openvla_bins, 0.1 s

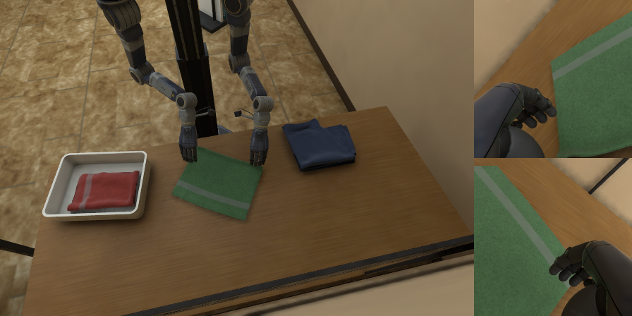R -192 -27 1152, 0 56 83, 1 83 -56, 69, tips 15 5 124, 21 89 126, 4 89 125, -13 89 122, -27 91 109. L 78 -11 1138, 0 57 82, 13 -81 56, 69, tips 15 -5 124, 21 -89 125, 4 -89 125, -12 -89 122, -27 -91 109. Base. Camera 1079, -1 -50 -86

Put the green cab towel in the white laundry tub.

126 135 123 129 121 117 185 128 128 128 128 128 128 128 128 128 128 128 128 128 128 128 124 126 127 129 125 123 184 128 128 128 128 128 128 128 128 128 128 128 128 128 128 128 128 128 128
